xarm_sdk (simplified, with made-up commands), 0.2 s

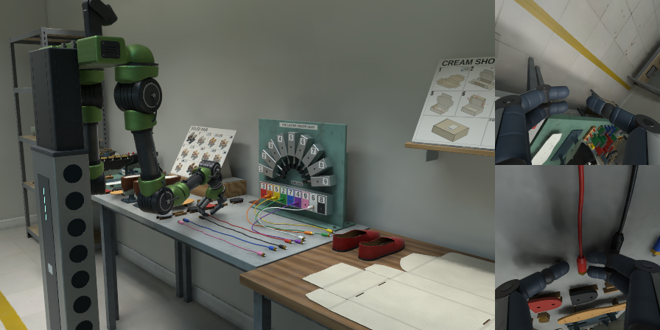R 498 -14 4, -15 29 -94, -99 -5 14, 22, tips 0 -19 129, 12 19 130, -12 20 130. L 142 703 141, -13 45 -88, -45 76 46, 23, tips 0 20 130, 12 -19 130, -12 -19 130. Base. Camera -634 -1623 564, 64 75 -17, 76 -65 -1
right.set_servo_cartesian([497.8, -14.3, 4.2, 171.4, 17.3, -89.6])
right.set_gripper_position(147)
right.move_thumb(0.0, -19.3, 128.7)
right.move_index(11.5, 19.4, 130.5)
right.move_middle(-11.5, 19.8, 130.4)
left.set_servo_cartesian([141.9, 703.0, 140.8, 152.5, 5.9, -152.4])
left.set_gripper_position(152)
left.move_thumb(0.0, 20.4, 129.6)
left.move_index(11.5, -19.3, 130.2)
left.move_middle(-11.5, -19.3, 130.2)
base.move(0.0, 0.0, 0.0)

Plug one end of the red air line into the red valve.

right.set_servo_cartesian([497.9, -15.8, 1.3, 171.2, 17.2, -89.7])
right.set_gripper_position(155)
right.move_thumb(0.0, -20.7, 130.3)
right.move_index(11.5, 19.3, 130.5)
right.move_middle(-11.5, 19.6, 130.4)
left.set_servo_cartesian([142.2, 703.1, 140.6, 152.4, 5.8, -152.4])
left.set_gripper_position(155)
left.move_thumb(0.0, 20.6, 129.6)
left.move_index(11.5, -19.5, 130.4)
left.move_middle(-11.5, -19.5, 130.4)
